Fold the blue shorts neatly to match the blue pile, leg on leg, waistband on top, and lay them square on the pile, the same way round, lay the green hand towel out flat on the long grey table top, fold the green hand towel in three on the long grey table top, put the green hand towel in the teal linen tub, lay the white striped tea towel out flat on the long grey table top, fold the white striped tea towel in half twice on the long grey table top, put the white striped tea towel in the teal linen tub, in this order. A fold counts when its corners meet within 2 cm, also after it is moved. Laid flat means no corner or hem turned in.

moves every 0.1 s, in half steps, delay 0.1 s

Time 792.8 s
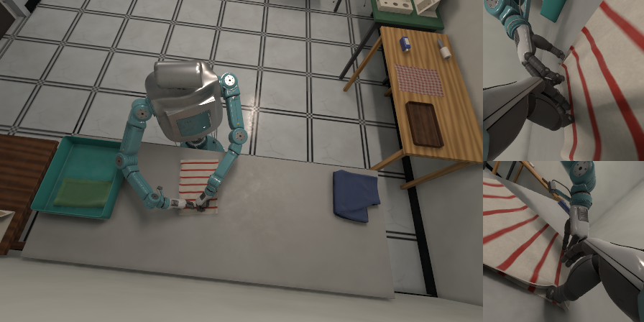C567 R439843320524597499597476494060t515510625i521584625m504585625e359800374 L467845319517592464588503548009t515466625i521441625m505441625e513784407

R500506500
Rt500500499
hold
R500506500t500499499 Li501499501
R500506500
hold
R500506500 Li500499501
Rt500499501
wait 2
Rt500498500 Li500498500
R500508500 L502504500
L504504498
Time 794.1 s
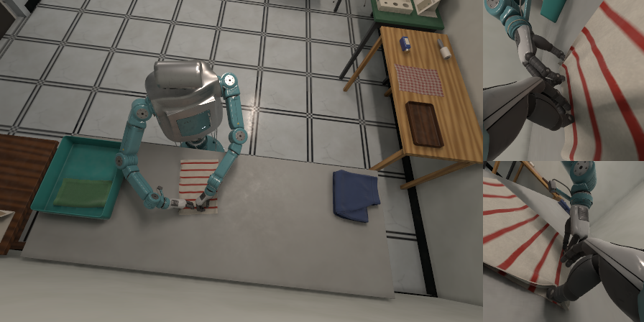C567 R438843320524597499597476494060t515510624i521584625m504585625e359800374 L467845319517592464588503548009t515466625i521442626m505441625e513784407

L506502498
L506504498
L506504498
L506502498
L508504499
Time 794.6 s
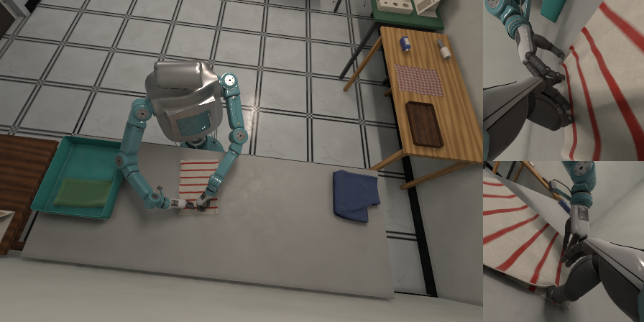C567 R438843320524597499597476494060t515510624i521584625m504585625e359800374 L468845319517592464588503548010t515466625i521440626m505441625e514784407

L508504499i500501499
Rt499497500
L506502500i500502499
L506502498
Rt499497501 L508502499i500502500
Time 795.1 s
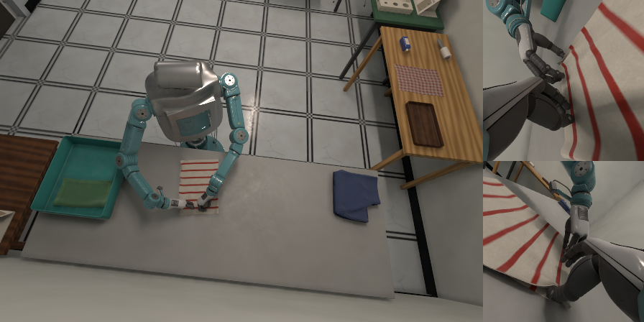C567 R439843320524597499597476494060t515510624i521584625m504585625e359800374 L469845319517592464588503548010t515466625i521440625m505441625e515784408

hold
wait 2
Li500502500
R500508500t499496499
R500500500500500500500
R500498500
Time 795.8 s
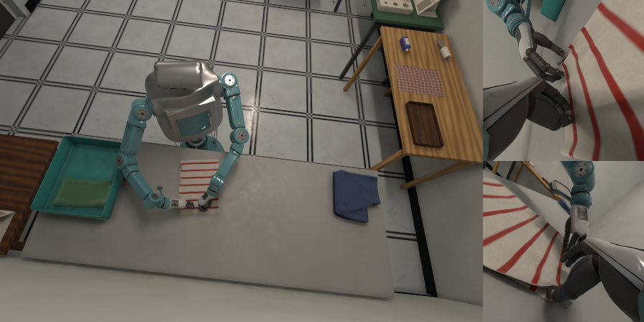C567 R439843320524597499597476494060t515510625i521584625m504585625e359800374 L470845319517592464588503548009t515466625i521441626m505441625e515784408

R496496500
R492496499t501501500
R488498499t501503500
R488500499 Li500500499
R488500497
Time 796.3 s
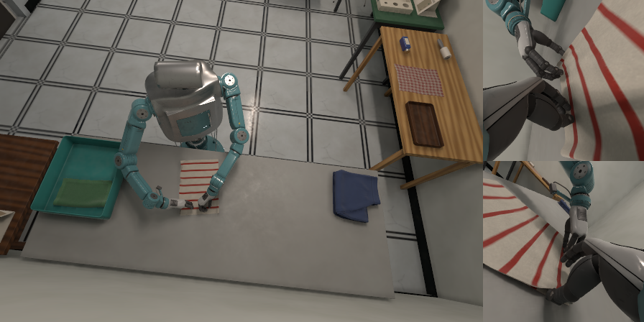C567 R437842320524597499597476494062t515507624i521584625m504585625e358799375 L470845319517592464588503548009t515466625i521442625m505441625e515784408

R486500497 Li500499500
R486500499
R488500499
R488500499 Li501498501
R488500497
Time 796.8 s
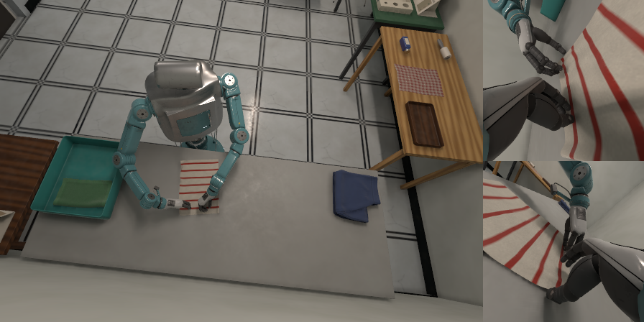C567 R434842320524597499597476494060t515509624i521584625m504585625e356799375 L470845319517592464588503548009t515466625i521442625m505441625e515784408

R488498497
R488496497
R488496499
R488496499
R488494497 Li500497500
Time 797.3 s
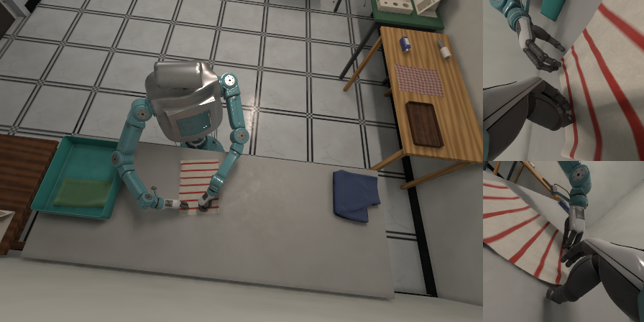C567 R431841320524597499597476494060t515509624i521584625m504585625e354798376 L470845319517592464588503548009t515466625i522442625m505441625e515784408

R490492497
R490492497
R490492497 Li500498501
R492494497
hold
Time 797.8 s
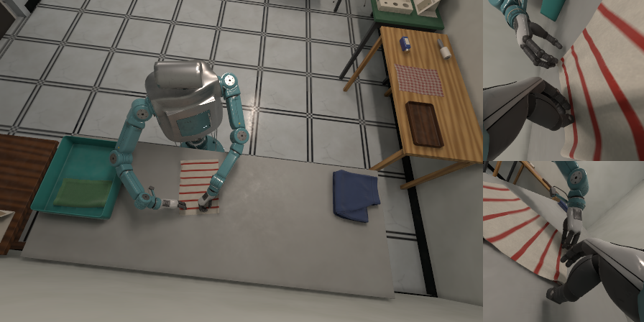C567 R428840319524597499597476494060t515509624i521584625m504585625e352797376 L470845319517592464588503548010t515466625i521441625m505441625e515784408

Li500498501
hold
hold
R500492504500504500500 L500490502i500498501
R501484510502510498500 L502476504
R501478520504518500500 L503464508500498500500
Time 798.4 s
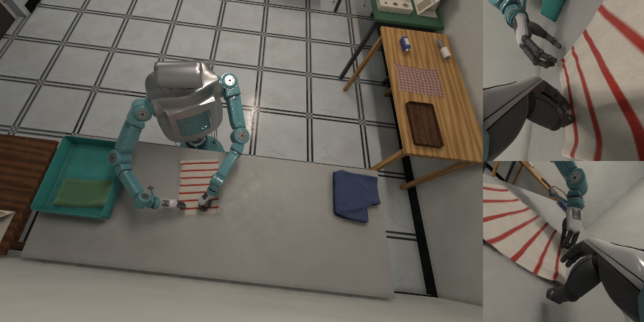C567 R427838319524597499597476493060t515509624i521584625m504585625e351797376 L470844319517592464588503548010t515466625i521440626m505441625e516784408

R502476528506522500500t500501500i500499500 L505462514502496502500t500501500i500501499m500499500
R505474536506524502500m500499500 L510462527502490506500
R507474541506524504500t500502500i500498500m500498500 L515464539503482510500t500502500i500500499m500498500
R509478541506522504500t500504500i500497500 L519470543505478514500i500499500
R509484537504518504500t500502500i500498500m500498500 L521476544505476514500t500502500i500498500m500498500
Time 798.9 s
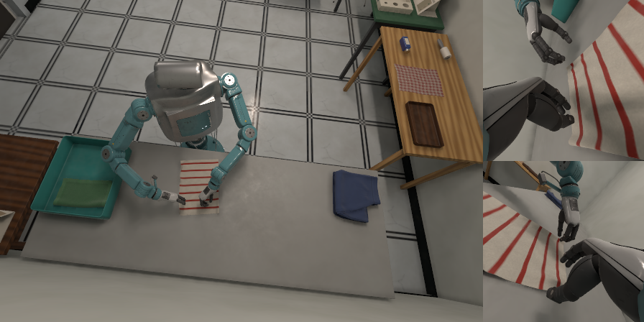C567 R428831328521598499594479471058t515510624i521583625m504583625e343793381 L473834326516593467582506556012t515467625i521440625m504440625e526781410

R508488533504516504500t500504500i500497500 L521480542505474512500
R508490531504514504500t500501500i500499500m500498500 L521484540505474512500t500502500i500498500m500498500
R508492529504514506500t500504500i500497500 L521486540505474512500
R508494529504512506500t500501500i500499500m500498500 L521488540505472512500t500502500i500498500m500498500
R510494527502512506500 L521490540505472512500
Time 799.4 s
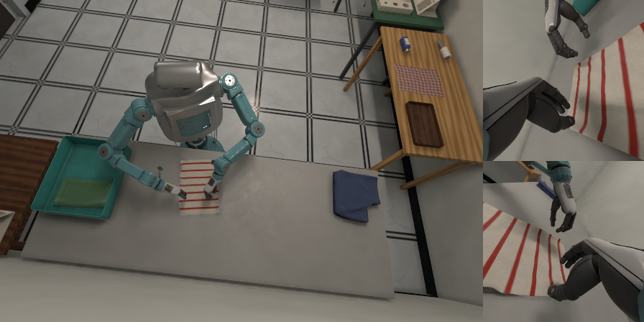C567 R431828336516599499589485458051t515515624i521579625m504581625e340792383 L478829337511596474566512574017t515469625i521437625m504437625e538785419

R508494527502512506500 L521492540505474510500t500502500i500498500m500498500
R508494527502514504500m500499500 L521494542505474510500
R510496529502516504500 L519496542505472508500t500502500i500498500m500498500e520510528
R512498531504516504500t500504500i500497500m500498500 L519498542505472508500
R512500531504518504500t500501500i500499500 L519500543507472509500t500502500i500498500m500498500
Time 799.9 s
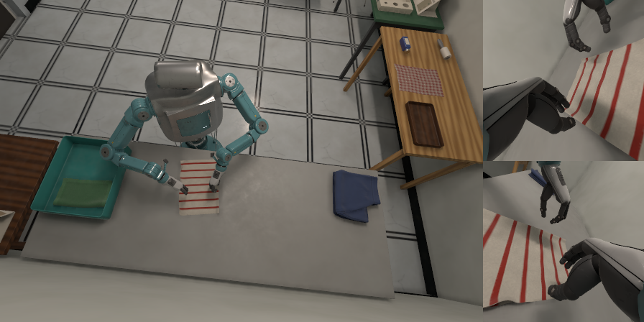C567 R433827344512599499584489446050t515515624i521579625m504579625e340794384 L483827348508598481544514589022t515472625i521435625m504435625e544789427

R514502531502518504500t500504500i500497500 L519502543507472509500i500498500m500498500
R516502531502518504500t500499500i500500501 L517500543506472506500t500502500i500498500m500498500
R518502531502518504500t500504500i500497500m500498500 L517500543506472506500i500498500m500498500
R518502529502520504500t500499500i500499500m501500500 L519502545506472506500t501502500i500498500m500498500
R520504530502520504500t499500500m500499500 L519504545506472506500
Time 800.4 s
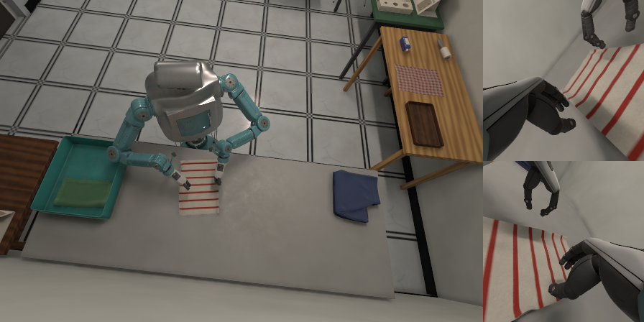C567 R437828352508600499574493433044t515518624i521576626m504577625e346801386 L488827360504599487518512598027t515474625i521432625m504432625e547793435

R522504528502520504500t500499500m500499500 L517504545506472504500t500502500i500498500m500498500
R524504528502518504500 L515504543506472504500t500502500
R526506528502518504500i500499500 L517506543506472504500t500502500i500498500m500498500
R528508528502520504500t500501500m500499500 L517506543508472505500t500502500
R528508528502520504500t500501500 L517508545508472505500t500502500i500498500m500498500
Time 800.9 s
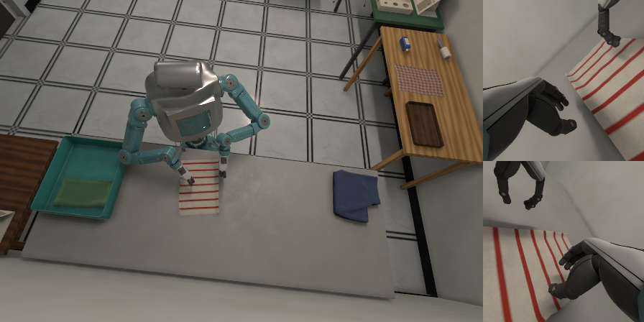C567 R442829359505600499562497422044t515517624i521576625m504576625e357810387 L492828371502600492495508600032t515476625i521430625m504430625e549797441

R528510526502520504500t500504500i500497500m500498500 L515510545506472502500t500502500i500498500m500498500e501510518
R528512526500518504500t499500500i500499500m500499500 L515512545506472502500t500502500i500498500m500498500e501510516
R526512524500518502500t500501500e548518508 L513514541506474500500t500502500m500498500
R525510520500516502500i500501500 L513514535506476500500t500502500i500499500
R521508516500512502500 L510512529504480500500i500499500
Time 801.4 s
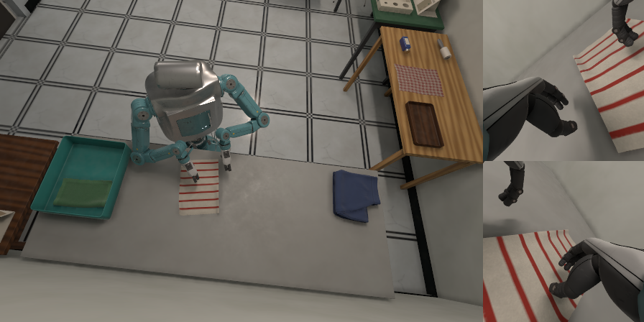C567 R450832366501600500546499411040t515519624i521574625m504575625e372817390 L497831384500600498468502595038t515479624i521427625m504426625e549801447

R517508513500510502500 L506508523502486500500
L503504512502492500500
hold
hold
R500500500
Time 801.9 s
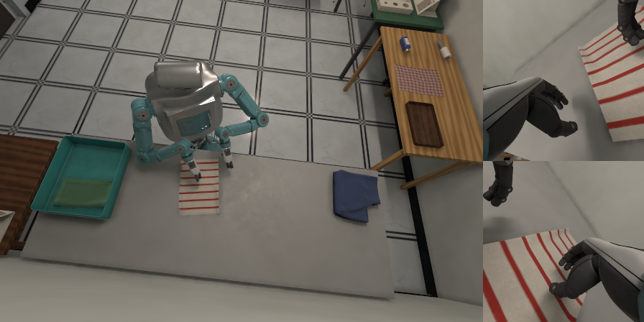C567 R453833368500600499541499409040t515519624i521574625m504575625e378819391 L498833388500600500459500591039t515480624i521426625m504426625e548803449

hold
B499501496
B496505484
B492510467
B489514451
B486518440
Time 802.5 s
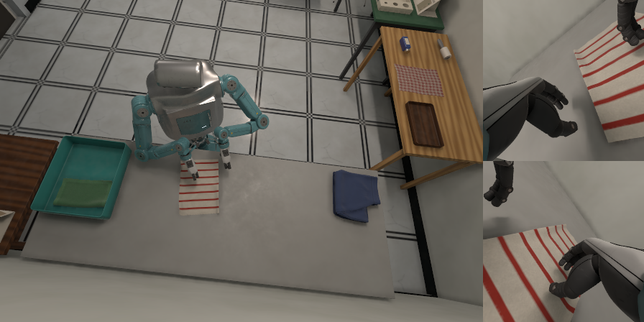C567 R448833370500600500535500406040t515519624i521574625m504575625e375819396 L494833387500600500465500594039t515480624i521426625m504426625e548803446

B485520435
B485520434
B486519438
B488516448
B491511462
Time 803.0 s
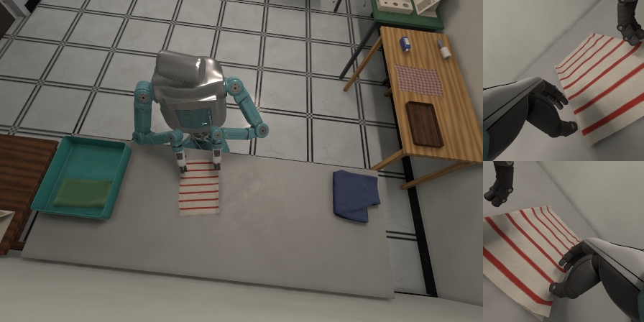C567 R432833381500600499512499401040t515519624i521574625m504575625e367819423 L481833386500600500488500599039t515480624i521426625m504426625e547803431

B495506478
hold
hold
hold
hold
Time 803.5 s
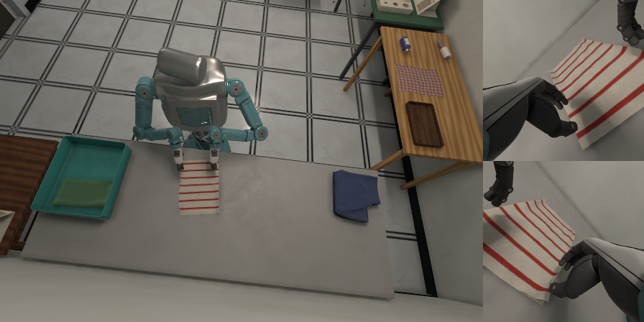C567 R429833384500600499506499400040t515519624i521574625m504575625e366819432 L478833386500600500494500600039t515480624i521426625m504426625e546803426

hold
E507500
E529500
E557500
E575500
E571500
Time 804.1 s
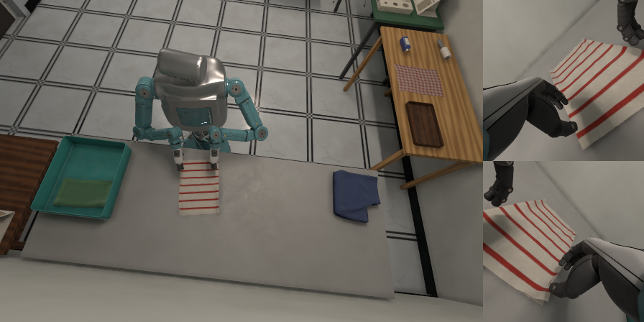C567 R429833384500600499506499400040t515519624i521574625m504575625e366819432 L478833386500600500494500600039t515480624i521426625m504426625e546803426

E547500
hold
hold
hold
hold
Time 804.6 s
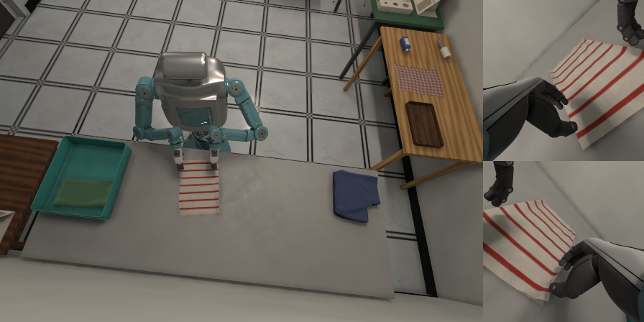C567 R429833384500600499506499400040t515519624i521574625m504575625e366819432 L478833386500600500494500600039t515480624i521426625m504426625e546803426

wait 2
R502502504m500499500 L500502504
R502506506i500499500m500499500 L499506508t500499500
R503510510t500504500i500497500 L499510514498500500500i500501500m500501500
R503512512498500500500t500502500i500498500m500499500 L499512516i500502500m500502500
R505516512t500504500i500497500m500498500 L499516516498502500500t501496500
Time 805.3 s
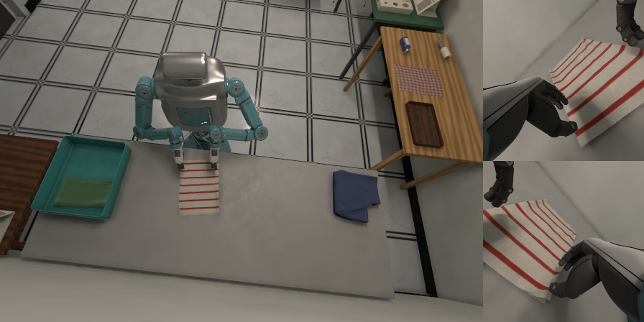C567 R429834385500600499506499400038t515520624i521573625m504574625e366819433 L478834388500600500494500600039t515480624i521426625m504426625e546803427

R505520512t500499500i500501500m500499500 L499520514t500499500
R503524508t500499500i500501500 L499524510498500500500
R500526504 L500526506
R500524500 L500524502t500501500
R500520500 L500522500
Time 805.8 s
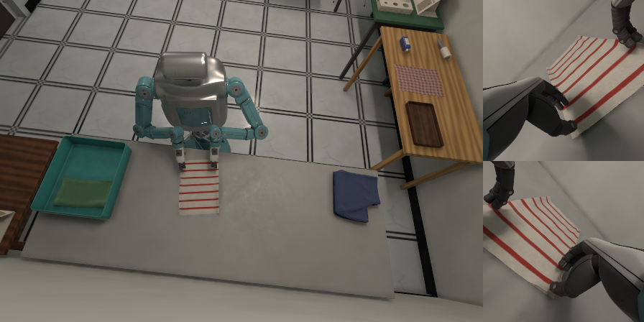C567 R430839388500600499506499400036t515521624i521573625m504572625e365820437 L478839391500600498494502600035t515478624i521428625m504428625e547805431

R500516500 L500518500
R500514500 L498512500
L500506500
L500502500
R500500500
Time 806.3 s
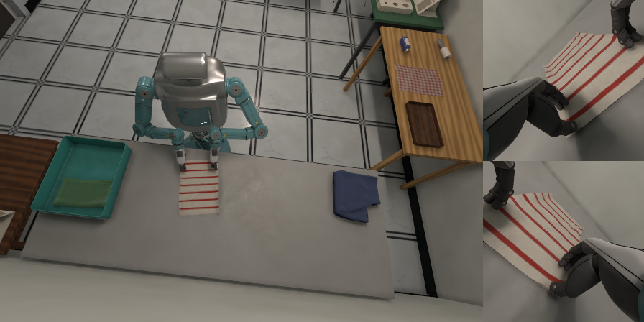C567 R430843388500600499506499400037t515521624i521573625m504572625e364820439 L477843391500600498494502600036t515479624i521428625m504428625e547806432

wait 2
R500506500 L500506500
R500510500 L500510500
R500512500 L500512500
R500514500 L500512500
R500512500 L500512500
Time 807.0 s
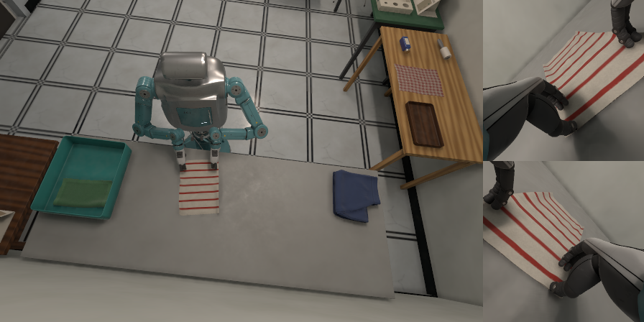C567 R430845388500600499506498400037t515521624i521573625m504572625e364820440 L478845391500600498494502600036t515479624i521428625m504428625e547807433

L500510500
L502508500
R498508500 L502506498t502500500
R498506500
hold
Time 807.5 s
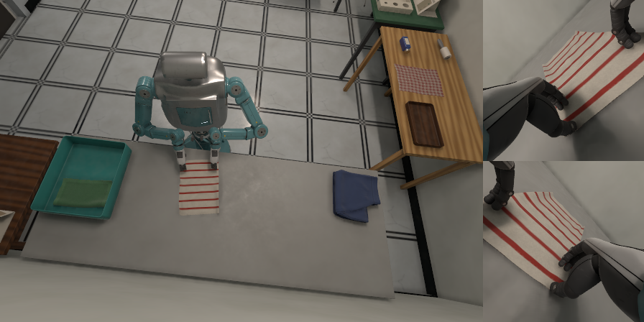C567 R430845388500600499506499400037t515521624i521573625m504572625e364820440 L477845391500600499494501600036t514479624i521428625m504428625e547807433

L500504500
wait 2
Rt501501501 Lt502500501
L500506500500500500500
R500508500502500502500 L500506500502500500500
Lt502500500
R500508500502502500500 L500508498502500500500
R498506500502502500500 L500506500
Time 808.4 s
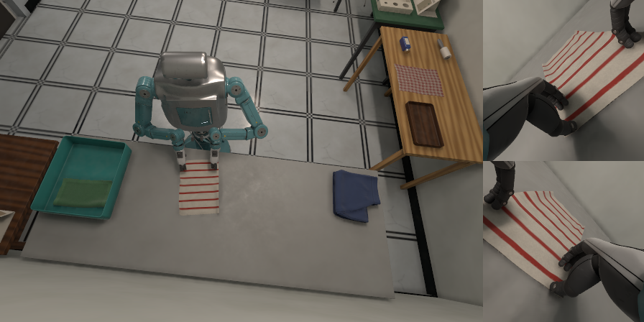C567 R430845388500600500506500400036t515521625i521573625m504572625e364820439 L477845391500600500495500600036t515479625i521428625m504428625e547807433

Lt503500500
Rt501500499 Lm500499500
R500508500t501500499 Li500499500
hold
Rt501500500
R500506500
Rm500501501 L500506500
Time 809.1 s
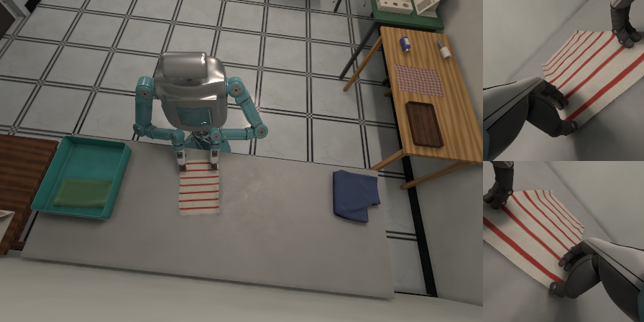C567 R430845388500600500505500400036t515521624i521572625m504572625e365820439 L477845391500600500495500600036t516479624i521428625m504428625e547807433

Lt501500500
L500508500502498500500
R500508500502498500500 L500508500504498500500m499499500
L502506500504500500500t501500501
L502508500504500500500
R500508500502500500500m500502501 Lm500499501
Li499499501
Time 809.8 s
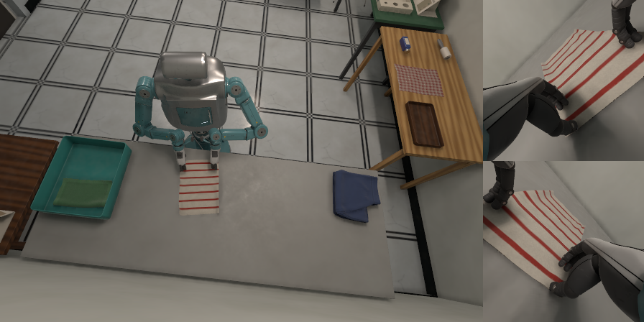C567 R430845388500600501506501400036t515521624i521572625m504572625e364820439 L477845391500600502494498600036t516479625i521428625m504427625e547807433

R500506500 L500508500502500500500
hold
L502508500
Lt500500499i500499500
Rm500501500 Lt500498499i501500500m500501500
R500508498t500506499i500496499m500499500 L502508500
Rt500512498i500492498m500496499 L502508498t499497500i500502500m500503500
R500506498t501518496i500489498m500495499 Lt500493499i500505499m500502500
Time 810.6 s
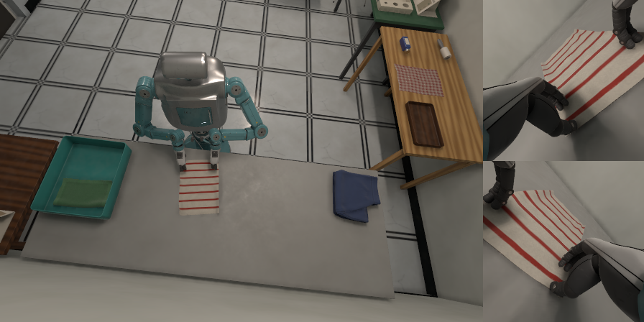C567 R430845388500600501506501400035t515522624i521571625m504571625e364820439 L477845391499600502494498600034t516478624i521429625m504428625e547807433

R500506496t501515496i500490498m500495499 L502508498t501487497i500509498m500504499
Rt501511497i500492498m500495499 L502508498t501482495i500512497m500506498
R500506498t500506499i500494499m500496500 L500506498
R500506498 L500506498i500508498m500504499
R500506496t500504500i500496500m500497501 L500504498t500495499m500503500
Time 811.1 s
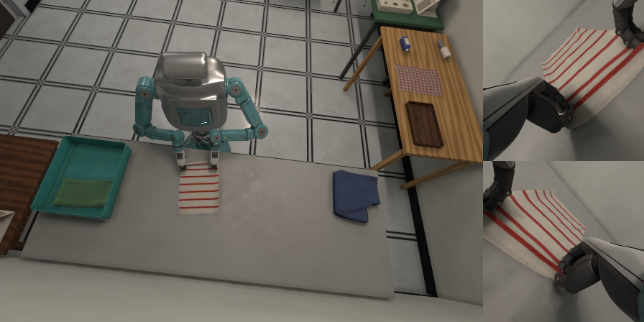C567 R430846387500600501506501400007t517540620i521560623m504563623e365820439 L478845390499600502494497600008t516461620i521440623m504436623e547807432

L500504498i500504500
R500508498t500503500m500498501 L500506496t500497500m500502501
R500508498t500502500m500498501 L500508496t500497500i500503500m500503501
R500508496t499501500i500498500 Lt500496500
Rt499500500 L500508496t500497500m500502501
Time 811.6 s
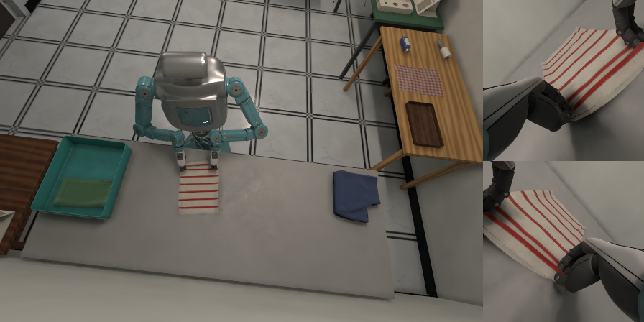C567 R430845386500600501506501400004t517540622i521558623m504560624e365820438 L478846389499600502494498600000t516457620i521445622m504440623e547806432

R498508496t500503499i500497499m500499500
Rt500505499i499496499m500499500 L502508496t500498500i499502500m500502500
R500508496t500504499 Lt500500501i500500501m500501501
Lt500502501m500500501
Ri500497499 L502508498t499503501i500499501
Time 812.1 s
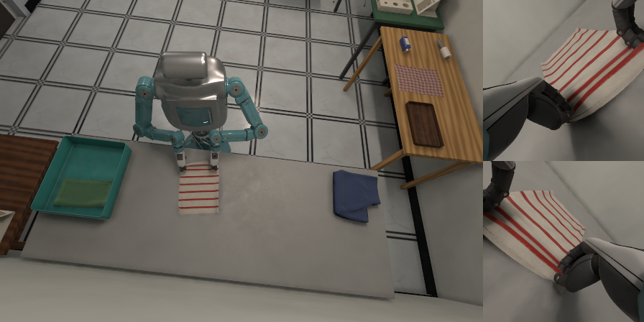C567 R430845385500600501506501400004t516539622i520557624m504558624e365820438 L477845388499600502494498600000t516458622i521446623m504442624e547806432

R498508500t500503500i500498500 Lt499503501i500498501
Rt500502500i500499500m500500501 Lt499504501m500499501
Rt499500500 Lt499505502i500496501m500498501
Rt499502500 Lt499504501i500497501m500499501
R498508500t500504499i500497499m500499500 L502508500t499502501i500499501
R498506500t500507498i500495499m500498500 L502506502t500499500m500500501
Rt501512496i500492497m500496499 Lt500494498i500504499m500502500
Ri500491497 Lt501489496i500507497m500504499
Rt501513496m500496499 Lt501489496i500507497
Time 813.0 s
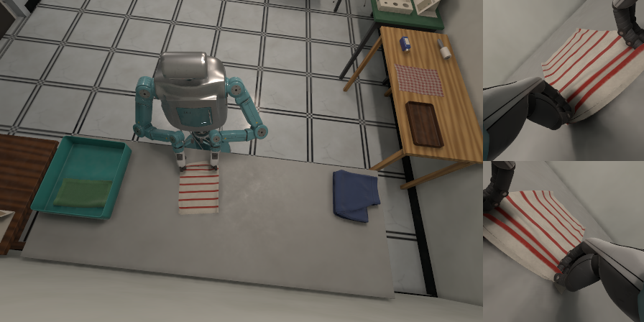C567 R430845385500600501506501400003t516539623i521556624m504557624e365820438 L478845388499600502494497600000t516459622i521446624m504443624e547806432

R500506500t501513495 L500504500m500503499
Ri499491497 L500506500t501491497i499507498
Rt501514495i499490497
Lm501502500
R498506500m500496498 Lt502490497i499508497
Ri499490496 Lt502490496
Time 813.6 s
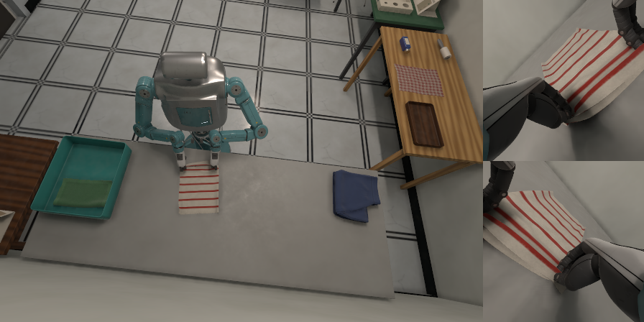C567 R430845385500600501506501400001t516539623i521556625m504555624e365820438 L478845388499600502494498600000t515455622i521448624m504447623e547806432

Lm500502499
Lt502489496i500509497m500502499
Ri500490496
hold
Lm500502499
hold
L500500498500500500500
L500502500
L500504500t502489495
L500502500502500498500i498510496
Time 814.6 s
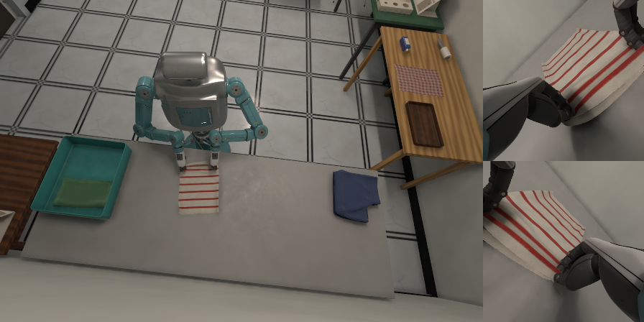C567 R430845385500600501506501400001t516539623i521555625m504555624e365820438 L478845388499600502494498600000t515455622i522448625m505449623e547806432

L500500500
L500498500
L500494498
L500492498
L500492498
